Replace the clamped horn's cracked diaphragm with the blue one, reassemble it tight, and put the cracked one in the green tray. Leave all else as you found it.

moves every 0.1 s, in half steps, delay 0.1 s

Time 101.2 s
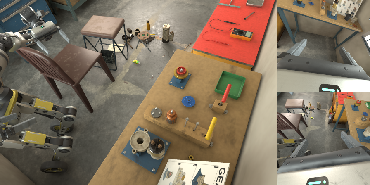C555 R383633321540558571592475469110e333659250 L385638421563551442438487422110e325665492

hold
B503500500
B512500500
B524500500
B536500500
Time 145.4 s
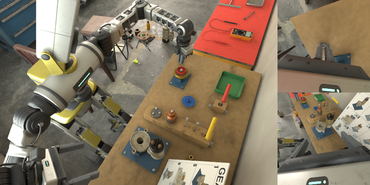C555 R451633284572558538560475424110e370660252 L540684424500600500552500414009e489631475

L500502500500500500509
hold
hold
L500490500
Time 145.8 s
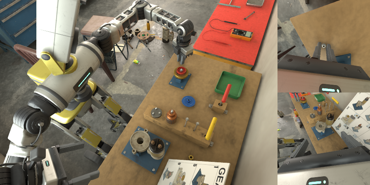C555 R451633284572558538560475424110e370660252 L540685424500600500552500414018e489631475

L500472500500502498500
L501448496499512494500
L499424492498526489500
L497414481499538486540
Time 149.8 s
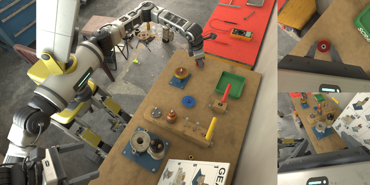C555 R451633284572558538560475424110e370659252 L565683417531595500500500400042e497631468

L500504500
L500502500
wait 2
L500502500500500502511
hold
L500502500500500500500
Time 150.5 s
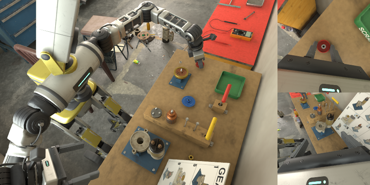C555 R451633284572558538560475424110e370659252 L565684417531595500500500400044e497631468

hold
L500490500
L500474500502504500500
L500454500506522503500
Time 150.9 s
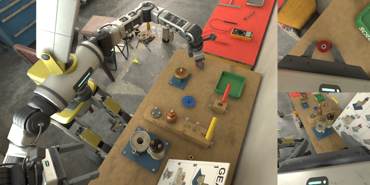C555 R451633284572558538560475424110e370659252 L565683417531595500500500400053e497631468

L498438498515548507500
L493432493521566510534
L486432487520576512500
L478438484520582514500
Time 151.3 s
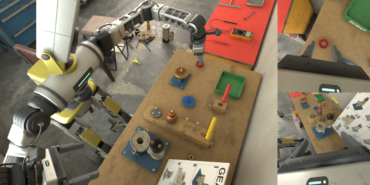C555 R451633284572558538560475424110e370659252 L565671416527596500469509405068e499629466

L471446479518584511500
L461462471516584511500
L450476461514582511500e508484487
L443488455514578513500
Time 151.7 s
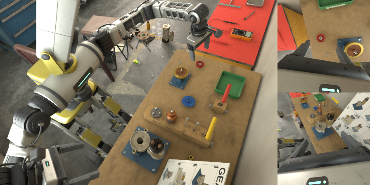C555 R451633284572558538560475424110e370659252 L558659411518598500419515444087e501625463

L439496453510576512500
L439502453508576512500
L441508455506578511500
L448520460506580511500
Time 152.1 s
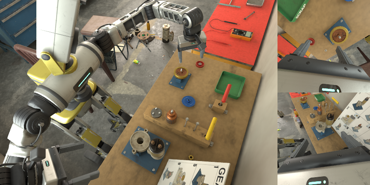C555 R451633284572558538560475424110e370659252 L545658401509600500400509500087e503624460

L457536468504582513500
L471546479502568511500
L486550489501544506500e500510502
L496546497499522504500e497508506
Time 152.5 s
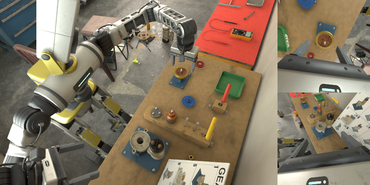C555 R451633284572558538560475424110e370659252 L536665394501600500417501555087e505626458

L500530500
L500516500
L500508500
L502504500500500500460
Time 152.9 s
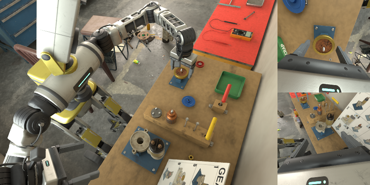C555 R451633284572558538560475424110e370659252 L535672394500600500422500563087e505627458

L502500500500500500460
L500500500500498500460
L500500500500498498490
L500500500500500498490
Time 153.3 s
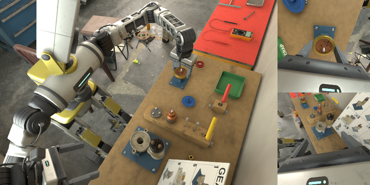C555 R451633284572558538560475424110e370659252 L535672394500600500422500563069e504627458

L500500500500500500490
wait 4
L500500500500468500500
L500500500500432500500
L500500500500410500500
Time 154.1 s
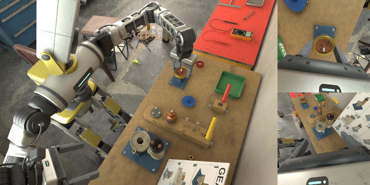C555 R451633284572558538560475424110e370659252 L535672394500600500417500555069e505628458

L500500500500402498500
L500500500500396498500
L500500500500396498500e497494504
L500500500500396498500
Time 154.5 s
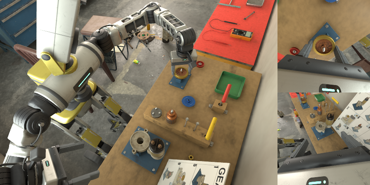C555 R451633284572558538560475424110e370659252 L535672394499600500401499486069e505628458

L500500500500396498500
L500500500500396498500
L500500500500394498500
L500500500502394500500e500490498
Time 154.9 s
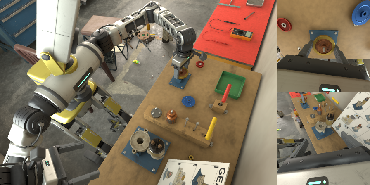C555 R451633284572558538560475424110e370659252 L535672394500600499440499420069e504627459

L500500500502396500500
L500500500502396500500
L500500500502396500500
L500500500502396500500
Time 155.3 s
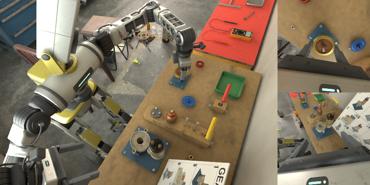C555 R451633284572558538560475424110e370659252 L535672394500600499515499401069e504626459

L500500500502396500500
L500500500502394500500
L500500500502398500500
L500500500500410500500e500492498
